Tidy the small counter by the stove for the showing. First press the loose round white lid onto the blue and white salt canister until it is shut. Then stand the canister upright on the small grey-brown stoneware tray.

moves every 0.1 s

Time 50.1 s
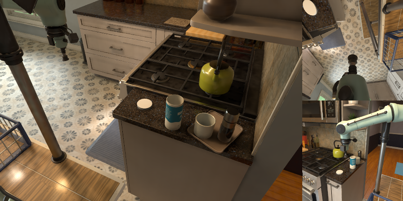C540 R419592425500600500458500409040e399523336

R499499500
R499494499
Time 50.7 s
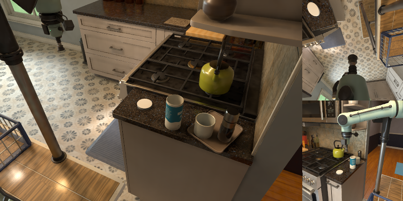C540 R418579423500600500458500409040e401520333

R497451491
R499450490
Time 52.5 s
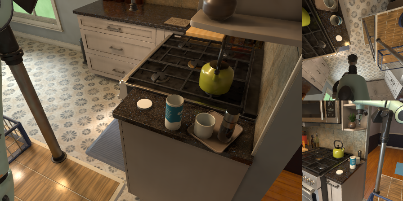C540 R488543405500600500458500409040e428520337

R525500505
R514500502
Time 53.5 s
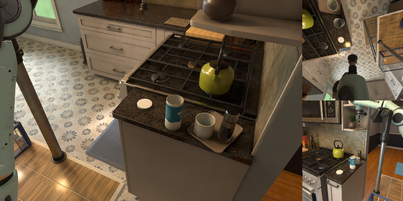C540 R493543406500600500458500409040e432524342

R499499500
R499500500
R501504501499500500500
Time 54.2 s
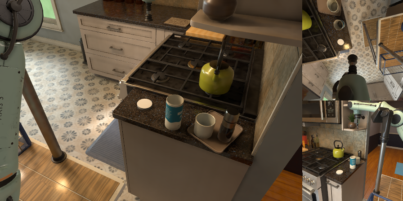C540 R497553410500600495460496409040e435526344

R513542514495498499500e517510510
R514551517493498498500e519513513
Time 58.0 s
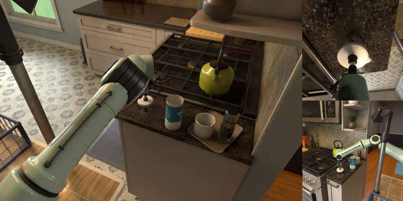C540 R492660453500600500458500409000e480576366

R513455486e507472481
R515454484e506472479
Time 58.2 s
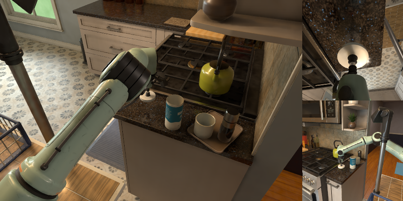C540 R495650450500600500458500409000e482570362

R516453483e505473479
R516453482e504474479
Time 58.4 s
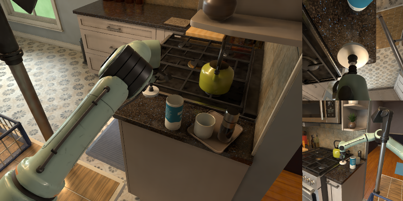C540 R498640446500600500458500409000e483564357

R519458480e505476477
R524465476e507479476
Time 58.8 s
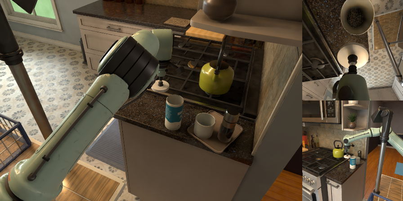C540 R510627434500600500458500409000e486555346

R532496467e514490474
R530500469e512492476
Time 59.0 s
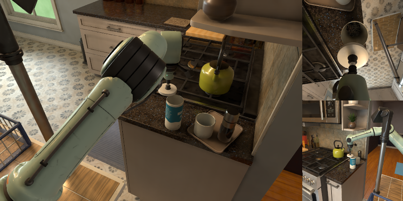C540 R517627427500600500458500409000e489552341

R522500476e509495482
R515500483
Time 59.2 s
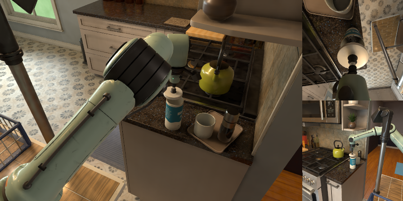C540 R521627422500600500458500409000e491551336

R507501492
R502501498
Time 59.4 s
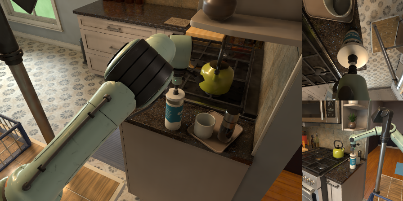C540 R522627421500600500458500409000e492551335

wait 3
R499500500
hold
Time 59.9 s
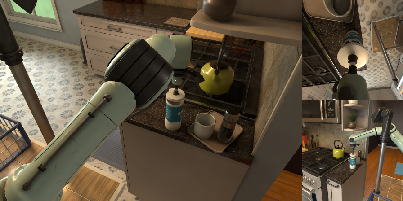C540 R523628421500600500458500409000e492551335

R499500500
R499500501
hold
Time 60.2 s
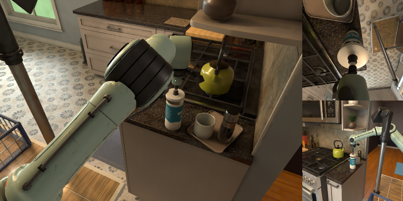C540 R522628421500600500458500409000e492551335

hold
hold
R500504500
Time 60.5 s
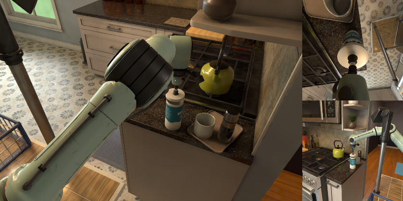C540 R522628421500600500458500409000e492551335

R501509500
R500510500
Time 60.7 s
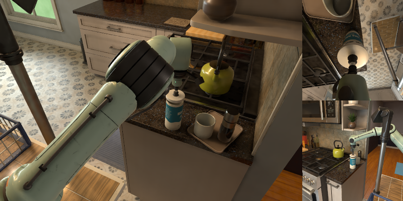C540 R523630421500600500458500409000e492552336

R499509500
R499508500
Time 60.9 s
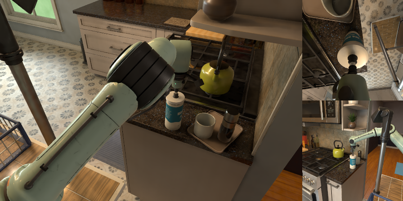C540 R523632421500600500458500409000e493553336

R499508500
R499510500
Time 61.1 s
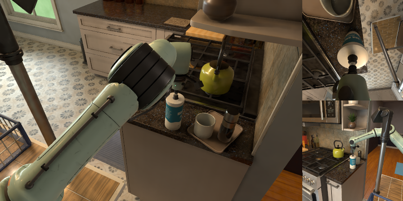C540 R523634421500600500458500409000e493554336

R499512500
R499515500
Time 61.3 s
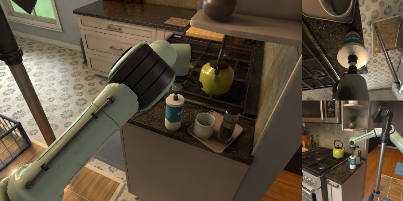C540 R523635421500600500458500409000e493554337

R499518500500500500500
R499515500
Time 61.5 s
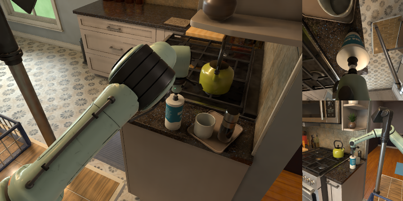C540 R523637421500600500458500409000e493554337

R499511500
R499503500
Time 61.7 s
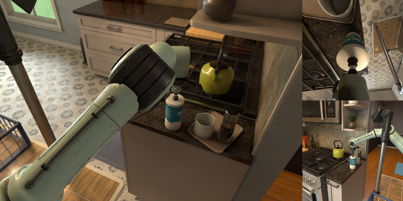C540 R523637421500600500458500409000e493554337

R499495500e502500498
R499486501
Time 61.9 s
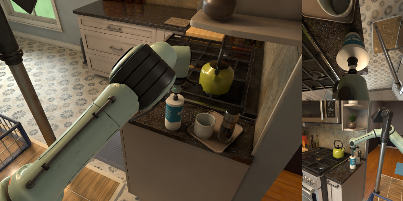C540 R523637421500600500458500409000e494554337

R500480500
R499485500
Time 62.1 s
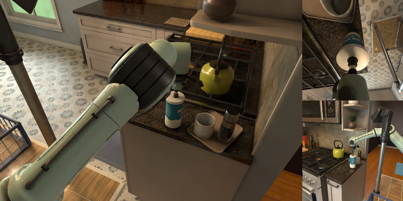C540 R523633421500600500458500409000e493553336

R499492500
hold
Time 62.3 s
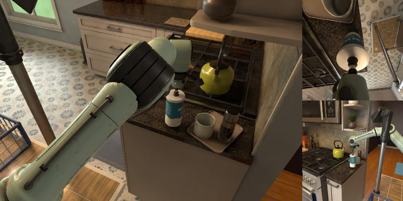C540 R523631421500600500458500409000e493552336

hold
hold
R505499503501500499500
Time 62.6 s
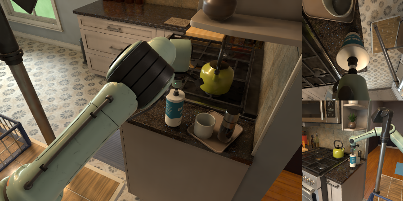C540 R523631421500600500458500409000e493552336

R512498507
R521498511502500498500
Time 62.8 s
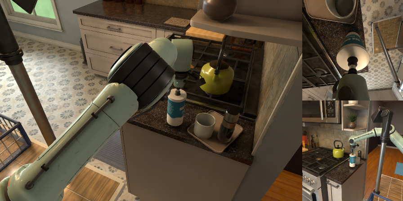C540 R526631422501600501458501409000e493554337

R529498515502500497500
R534499518502500497500
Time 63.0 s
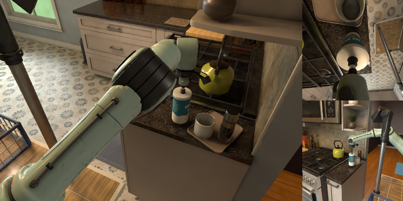C540 R532631426503600502458503409000e494558340

R537499520503500497500
R540498517503500497500
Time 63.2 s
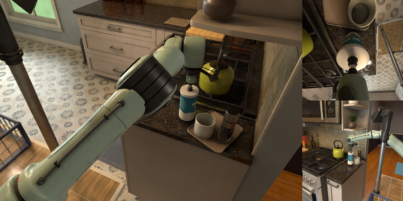C540 R541631430504600504458506410000e495565345

R539498512502500497500
R538499503
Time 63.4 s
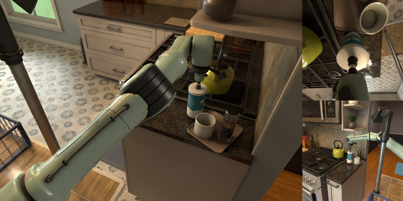C540 R550630433506600506458508410000e496573350

R536499495501500498500
R532499489
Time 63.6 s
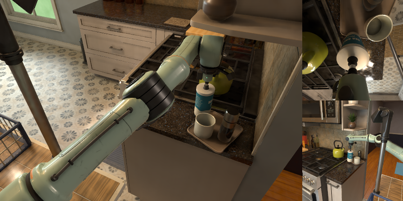C540 R558631432507600507458509410000e496579353

R528499485
R523499483
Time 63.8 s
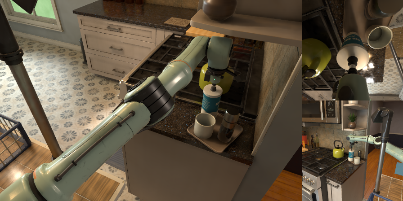C540 R564631428507599507458509410000e497584355

R519498483e509506492
R515498484e509502490
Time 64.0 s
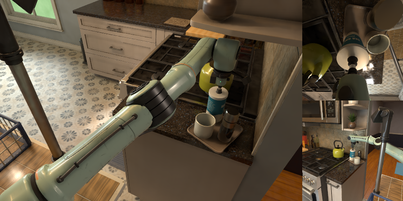C540 R569631425508599507458509410000e498585353

R511498488
R505499494
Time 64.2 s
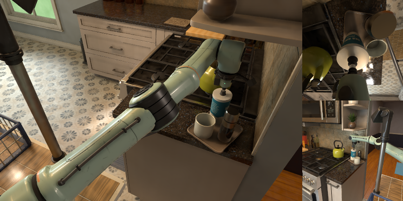C540 R572630422508599507458509410000e499586352

hold
hold
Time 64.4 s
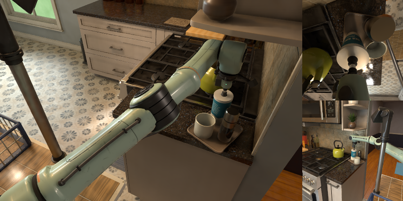C540 R572631421508599507458509410000e500586352

hold
R499499500
hold
R498502498499500501500
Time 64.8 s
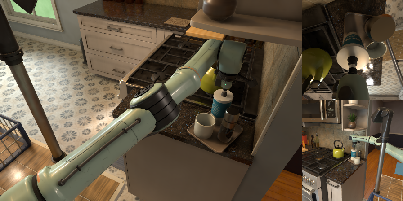C540 R572631421508599507458509410000e500586352

R496505497498500502500
R496506497498500502500
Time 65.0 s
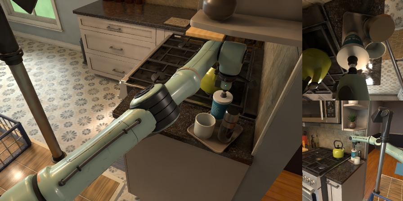C540 R571632421506600505458507410000e500587352

R497506497498500502500
R498505498
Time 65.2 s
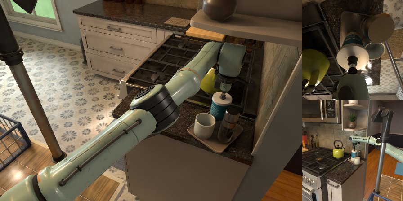C540 R571634420504600504458505409000e500588352

R499503500
hold
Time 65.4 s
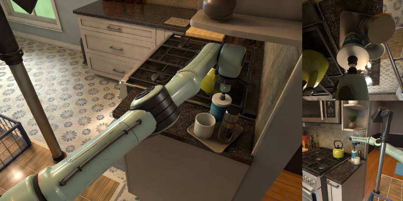C540 R571635420504600504458505409000e500588352

R499501500
hold
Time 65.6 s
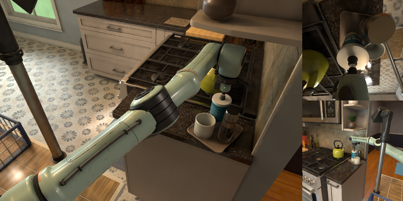C540 R571635420504600503458505409000e500588352

hold
R499502500500500500530
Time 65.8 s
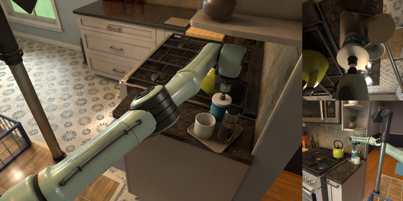C540 R571635420504600504458505409000e500588352

hold
hold
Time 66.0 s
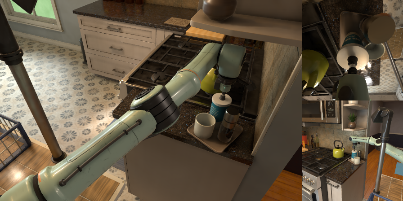C540 R571635420504600504458505409000e500588352

hold
hold
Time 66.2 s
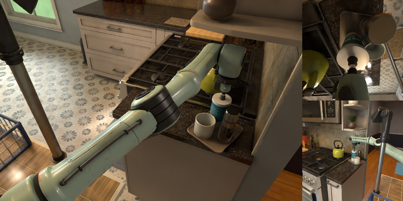C540 R571635420504600504458505409040e500588352

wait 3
R498500500
R498494499
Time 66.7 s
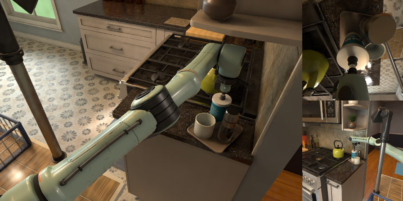C540 R571635420504600503458505409040e500588352

R496488497
R493486493
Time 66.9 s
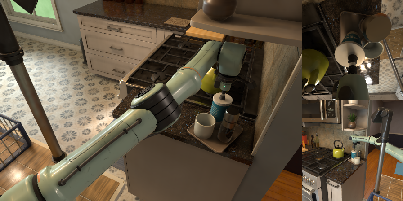C540 R570632419504600503458505410040e500586351

R489486487
R482489478
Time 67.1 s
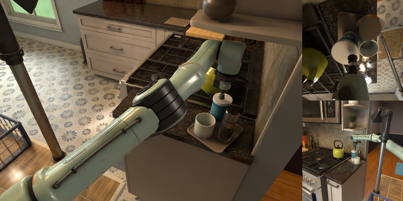C540 R568630416504600503458505409040e502578345

R475494469
R471496464e501453451
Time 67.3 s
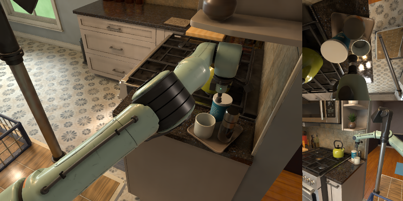C540 R562629408505600503458505410040e503566334

R470497462
R471497463500500501500
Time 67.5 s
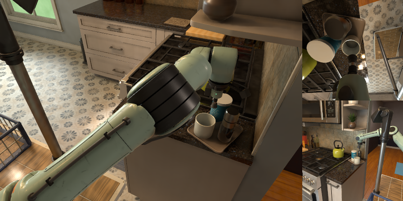C540 R556628400505600504458505410040e502557324

R473497467
R479498475
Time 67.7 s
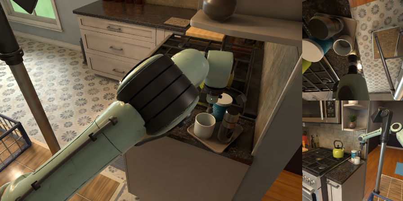C540 R550628393504600504458505410040e500549317

R486498483
R493498492
